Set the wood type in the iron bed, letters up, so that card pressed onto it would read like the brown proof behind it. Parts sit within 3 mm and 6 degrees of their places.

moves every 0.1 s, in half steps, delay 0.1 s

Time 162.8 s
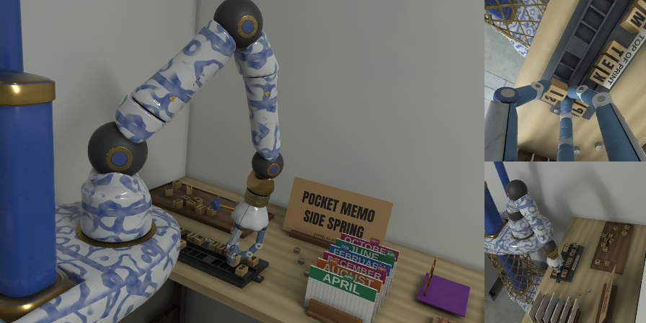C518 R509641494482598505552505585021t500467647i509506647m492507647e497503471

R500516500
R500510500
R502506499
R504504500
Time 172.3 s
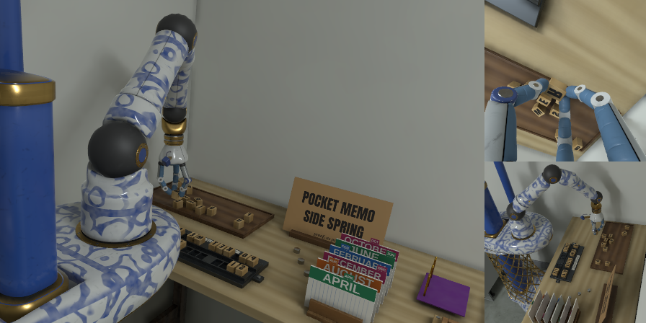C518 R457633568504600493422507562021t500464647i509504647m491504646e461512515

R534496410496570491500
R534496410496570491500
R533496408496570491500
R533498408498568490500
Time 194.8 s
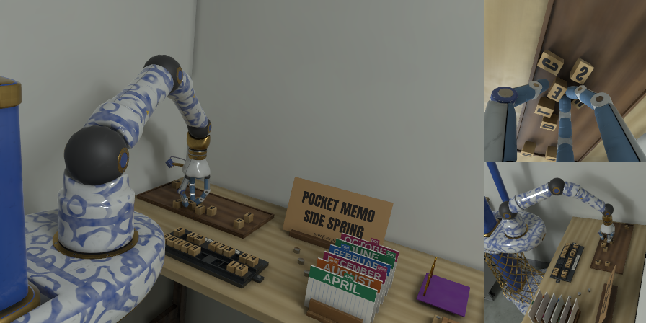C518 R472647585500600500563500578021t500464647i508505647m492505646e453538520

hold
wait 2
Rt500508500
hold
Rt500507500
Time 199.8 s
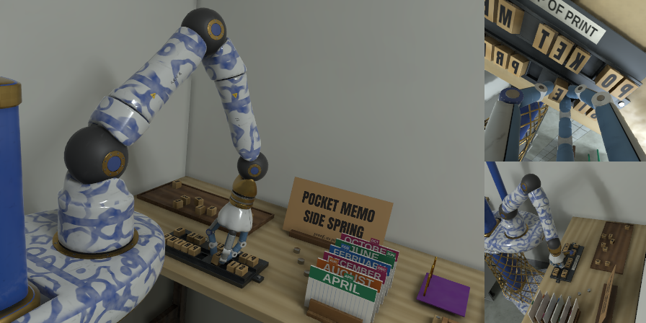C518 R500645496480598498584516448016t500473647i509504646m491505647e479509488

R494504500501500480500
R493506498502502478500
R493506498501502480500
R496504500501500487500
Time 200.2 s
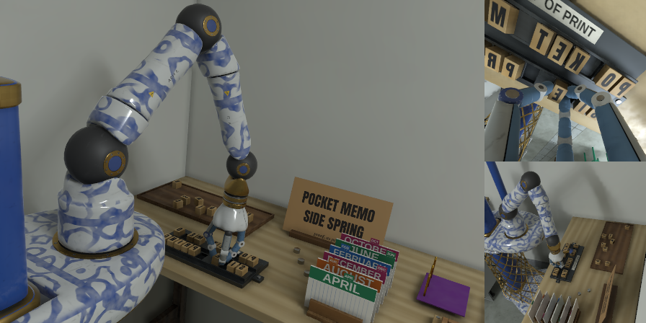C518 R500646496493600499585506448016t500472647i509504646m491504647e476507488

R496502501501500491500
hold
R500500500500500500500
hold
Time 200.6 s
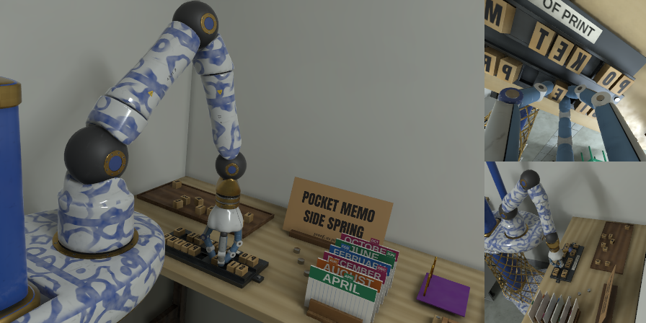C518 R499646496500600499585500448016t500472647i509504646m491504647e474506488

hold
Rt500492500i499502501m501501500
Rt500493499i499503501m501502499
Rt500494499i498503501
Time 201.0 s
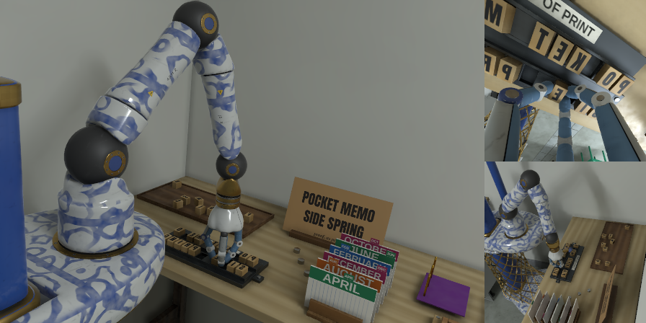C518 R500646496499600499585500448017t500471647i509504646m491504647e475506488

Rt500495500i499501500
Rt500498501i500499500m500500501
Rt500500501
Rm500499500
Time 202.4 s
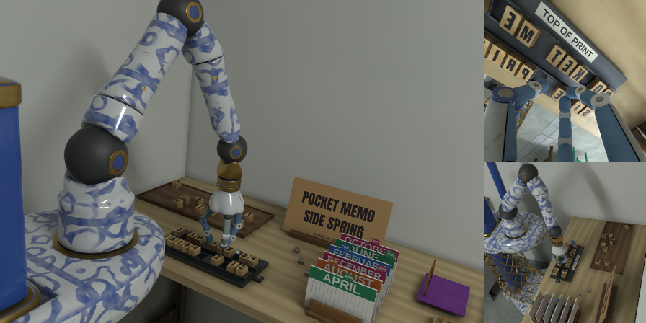C518 R499637505499600500594500467021t500464647i508506647m491505646e466502488

R486496615500440500500
R486498615500440500500
R486498615502440499500
R486496615502440499500
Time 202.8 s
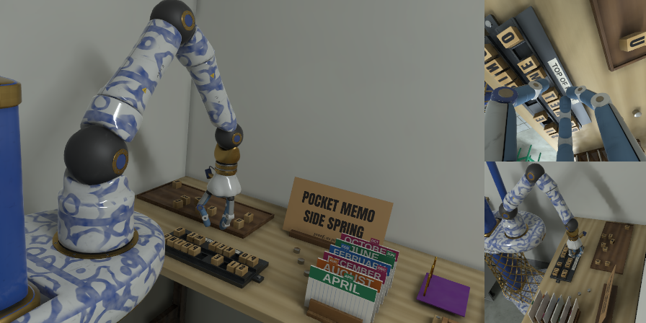C518 R496636528500600499599501510021t500464647i508506647m491505646e461506496

R486496615502440499500
R486498613502440499500
R486498613502438499500
R487498612502438499500
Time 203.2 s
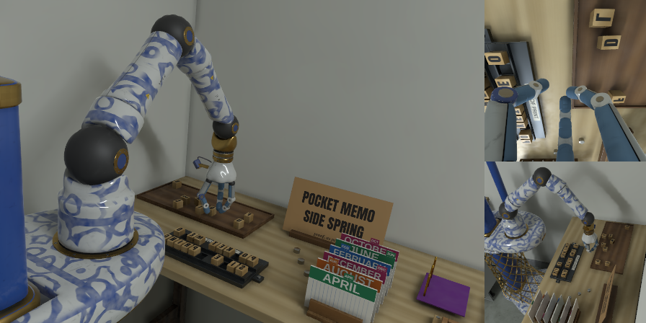C518 R493636552500600499585500552021t500464647i508506647m491505646e461514504

R489500609502442499500
R489504601503448501500
R490510575503458501500
R494514545502472499500
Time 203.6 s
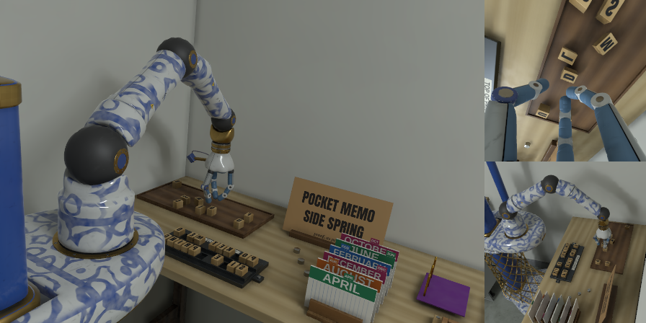C518 R490636574500600499558501582021t500464647i508506647m491505646e462526512

R499510520502486499500
R500504506
hold
hold
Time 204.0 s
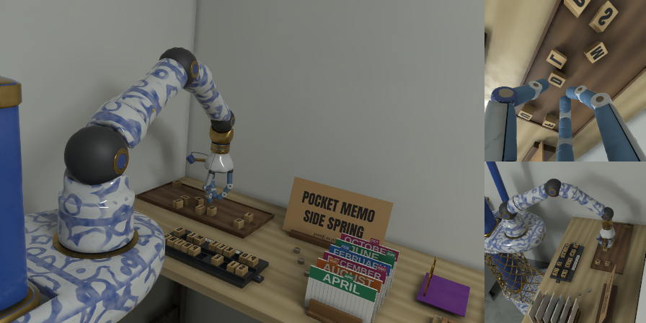C518 R490638578500600500550500587021t500464647i508506647m491505646e463532515

Rt500492500
hold
Rt500494500
hold
hold
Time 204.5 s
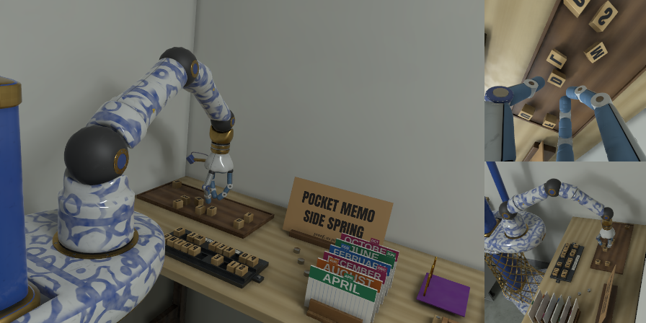C518 R490638578500600500550500587026t500457647i508506647m491505646e463532515

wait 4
R498512501
R498522501
R498528501
R500528500
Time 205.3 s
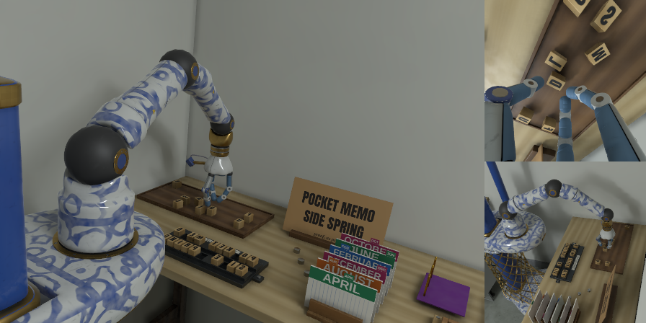C518 R490641578500600500550500587026t500457647i508506647m491505646e463533515

R499526498
R500520500
R500514500
R500510500
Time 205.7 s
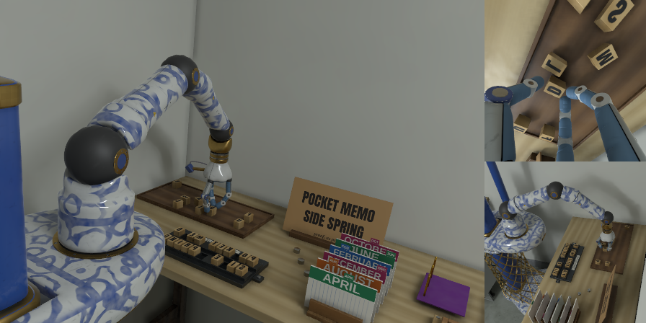C518 R490646578500600500550500587026t500457647i508506647m491505646e464536516

hold
hold
hold
Rt500509500
hold
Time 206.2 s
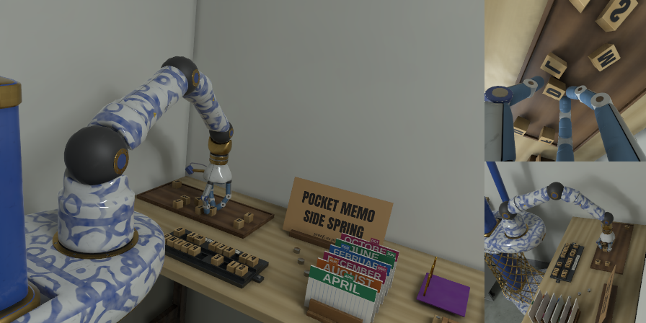C518 R490647578500600500550500587026t500457647i508506647m491505646e464537517

hold
Rt500504499
Rt500506499i501498499m500498500
Rt500507498i502497498
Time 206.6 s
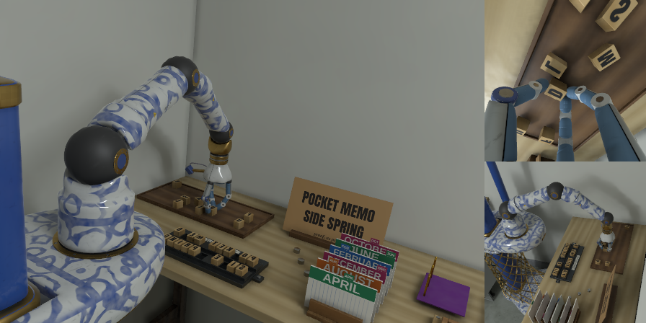C518 R490647578500600500550500587022t500464647i508506647m491506647e464537517

Rt500508498i502496499m501496500
Rt500509498i502495499
Rt500509498i501494500m501495499
Rt500510498i500493500m500494499
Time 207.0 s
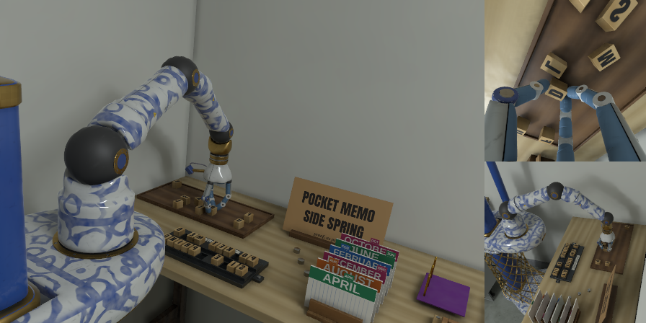C518 R490647578500600500550500587021t500466647i510506646m492506647e464537517

hold
hold
R500482500
R500464496
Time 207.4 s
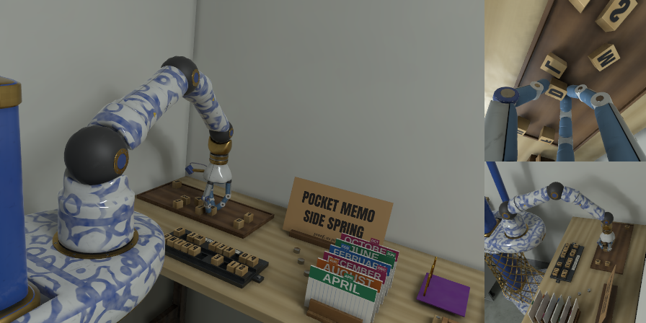C518 R490647578500600500550500587021t500466647i510505648m492506647e464537517

R505444474
R510438449501500502500
R516456419500500506500
R520484396498502507500
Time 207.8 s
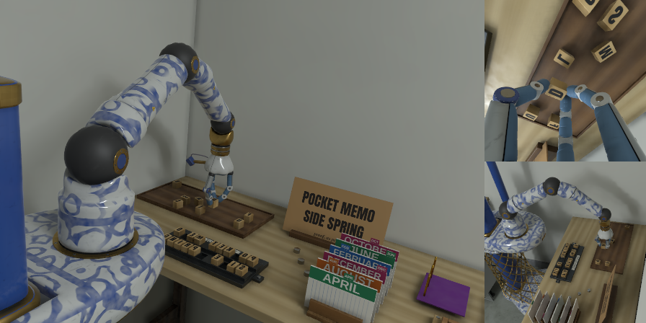C518 R491637573500600501550500587021t500466647i510505648m492506647e464527512

R522500384498502507500
R520502381498502507500
R521502383498502507500
R523502382498502507500
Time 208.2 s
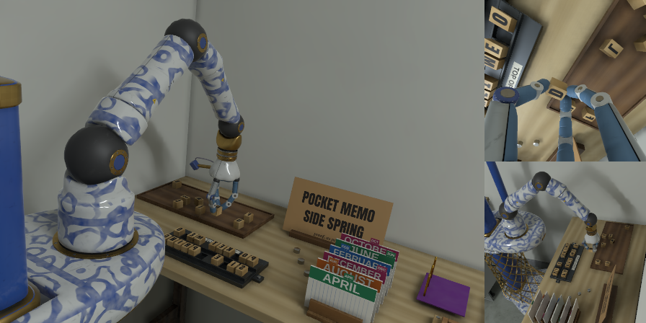C518 R495635551495600501551502586021t500466647i510505648m492506647e469514500

R523502382498500507500
R521502383497500508500
R522502384496502506500
R522504384498502505500
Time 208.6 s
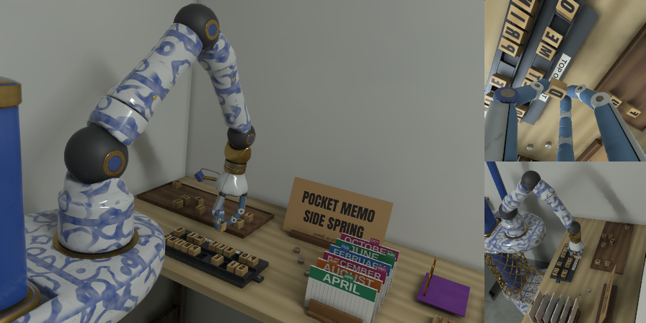C518 R499635526490599501551504586021t500466647i510505648m492506647e476507488

R521508387498502507500
R518512397498502507500
R514518426
R509522456
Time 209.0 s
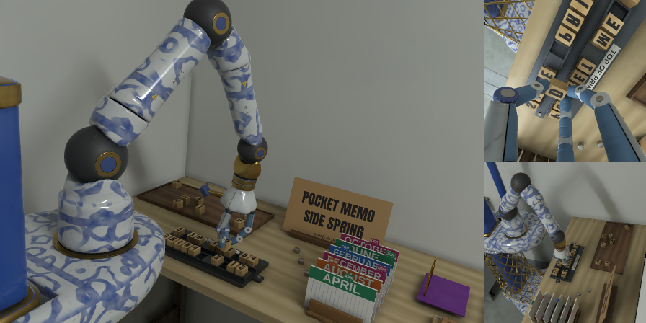C518 R503637503485599501552507585021t500466647i510505648m492506647e482504476

R504516481498500501500
hold
hold
hold
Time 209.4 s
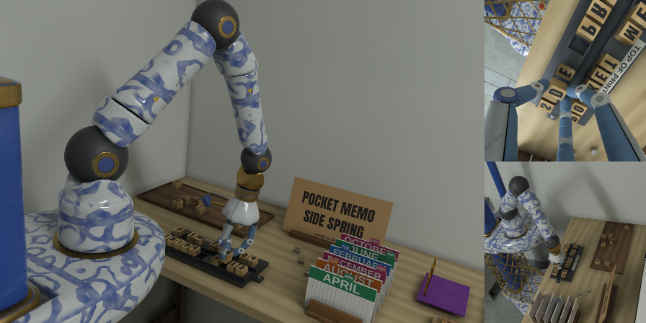C518 R504640497485599500552508585021t500466647i510505648m492506647e485505474

R498506501
R498512501501502502500
R498514501
R498514501
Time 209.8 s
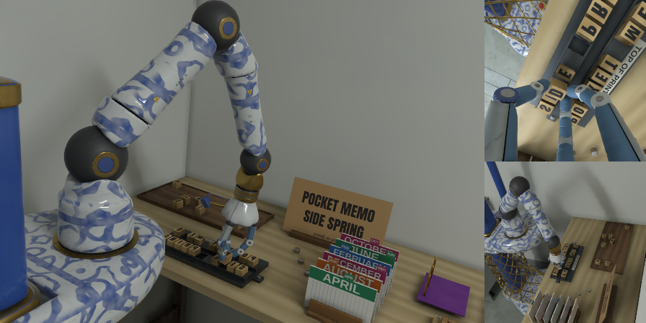C518 R504641497484599500553508585021t500466647i510505648m492506647e486506474

R498512501
R500508500
R504504500
R507502502
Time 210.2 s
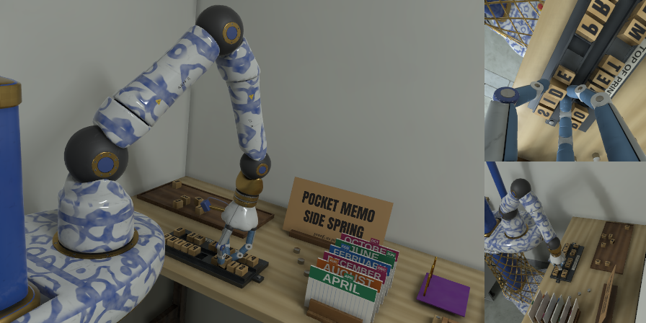C518 R504644497484599500553508584021t500466647i510505648m492506647e488507475

R504502500500500494500
R498502501501500487500
R494502500501500480500
R492504501502500478500
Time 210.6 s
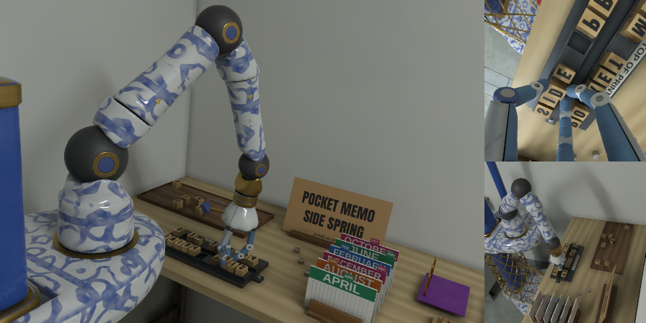C518 R505644497488599501553506585021t500465647i510505648m492505647e487507476

R493506503501498480500t500501499i498501498m498500499
R496506501501500485500t500502498i499502499m496501500
R498504501501500491500t500503498i499502499m496501500
Rt500506498i499501499m497500500
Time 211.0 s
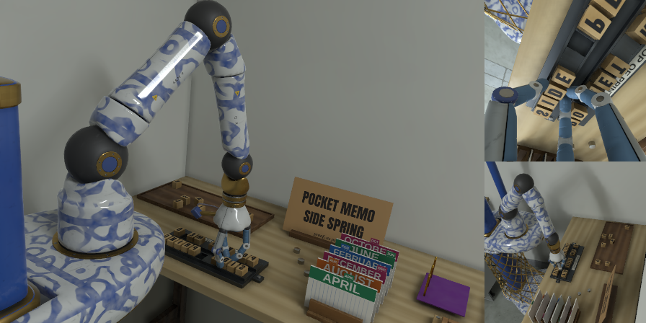C518 R504645497502600502553498585022t500464647i508506647m491506647e481505480

Rt500507498i500499500m500498499
R501500502t500508498i500498500m503496498
Rt500491500i501497500m504497499
Rt500490500i500496500m503497500
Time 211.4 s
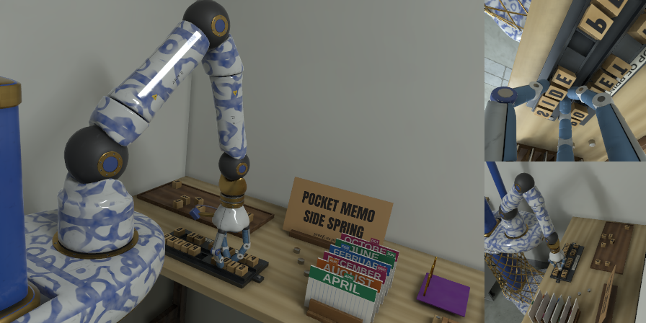C518 R504646497503600502553497585023t500466646i508507647m489507647e481505481

Rt500489500i500495500m503497500
Ri500499500m502499500
Rt500500501i499501500m500501500
Rt500503501i499503500
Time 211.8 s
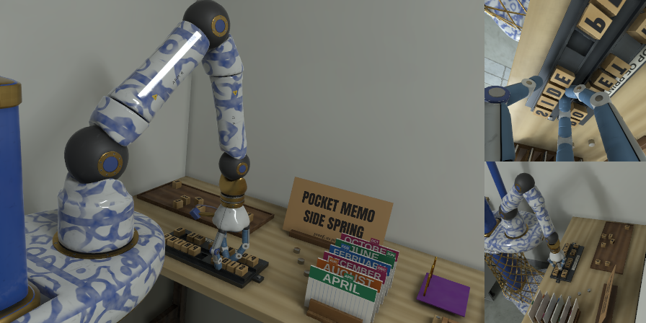C518 R504646498503600502553497585027t500454646i509503647m492504647e481505481

Rt500503500
Ri500501500
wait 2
R501498502
R501494504t500500501
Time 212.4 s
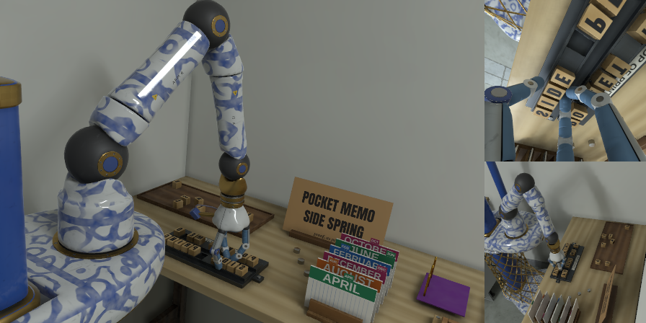C518 R504646497503600502553497585026t500457646i508505647m492505647e481505481

R501476504500502500500
R497460510500508500500
R487454544501532502500
R478462581501554504500
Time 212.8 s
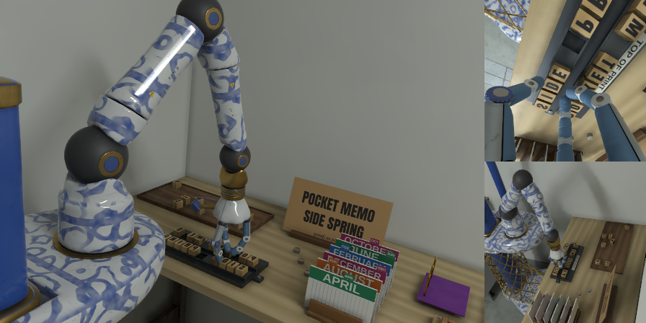C518 R503640499503600502557497582026t500457647i508505647m492505647e477502480

R471478608501566504500
R465490616501572502500
R464498619501572502500
R465498621503572501500
